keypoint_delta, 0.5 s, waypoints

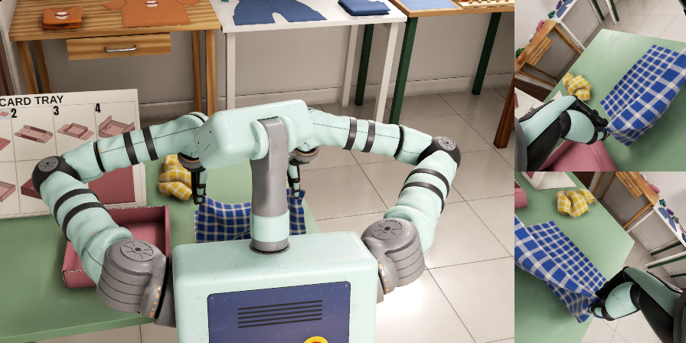R 113 851 1139, 6 94 -35, -16 35 92, 0, tips 12 31 105, 17 42 105, 3 39 106. L -108 848 1102, 6 94 -35, 15 -35 -92, 0, tips 12 -39 104, 21 -39 105, 3 -38 105. Base. Camera 972, 2 57 82, 100 -3 0

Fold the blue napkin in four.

R494517542505486475505490473t502515494i500490496m501495497 L495520541503485473503489471t502487495i496509496m501504498
